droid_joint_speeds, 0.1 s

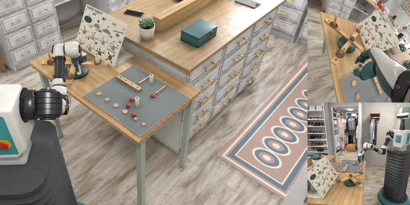R joints 42 -8 77 -8 -82 1, 637 -171 995, -1 0 -100, 100 0 -1, 17, tips 16 30 124, 24 62 125, 6 61 125, -10 43 56, -22 42 51. Torso joints 407. Base. Camera -822 -507 2088, 73 -5 -69, -5 -100 2

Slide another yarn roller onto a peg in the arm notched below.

[0.51, -0.10, -0.74, 0.22, 0.23, -0.29, 0.98, 0.000, 0.000, 0.000, 0.000, 0.000, 0.000, 0.000, 0.000, 0.000, 0.000, 0.000, 0.000, 0.000, 0.000, 0.000, 0.000, 0.000, 0.000, 0.00]
